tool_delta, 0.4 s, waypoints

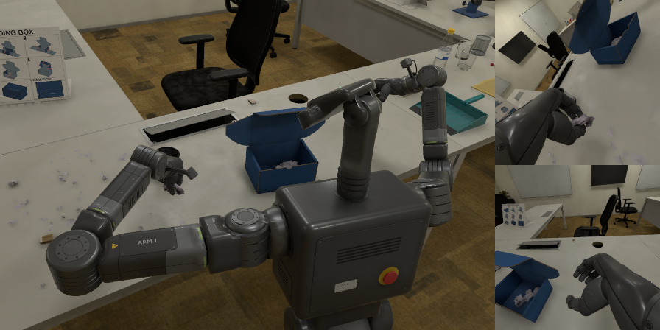R 433 702 1258, -62 77 -19, -29 0 96, 37, tips 15 21 124, 21 73 125, 4 72 125, -12 73 122, -28 75 109. L -164 825 938, -1 99 12, -23 11 -97, 12, tips 15 -33 124, 21 -59 126, 4 -59 125, -13 -54 121, -28 -55 109. Base. Camera 963, 3 61 79, 100 -6 0

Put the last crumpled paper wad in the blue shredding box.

R499500500500500500499t500500500i500500500m500500500r500500500l500500500 L596377501506497478497t499498499i500502499m500501500r500500500l500500500 B500500500
